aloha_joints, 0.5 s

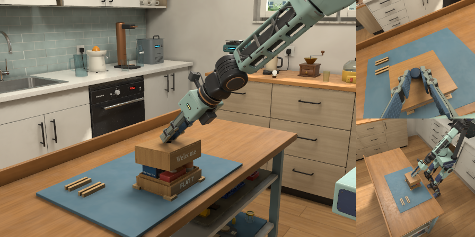R joints -89 29 -58 121 -26 7 -112, 533 267 167, 71 3 -70, 1 -100 -4, 27. Torso joints 365. Base. Camera -183 973 497, 67 -69 -27, -72 -70 -1
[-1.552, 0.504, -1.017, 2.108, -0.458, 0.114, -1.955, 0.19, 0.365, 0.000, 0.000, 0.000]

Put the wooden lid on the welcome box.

[-1.531, 0.584, -1.000, 2.129, -0.443, 0.034, -1.918, 0.13, 0.365, 0.000, 0.000, 0.000]
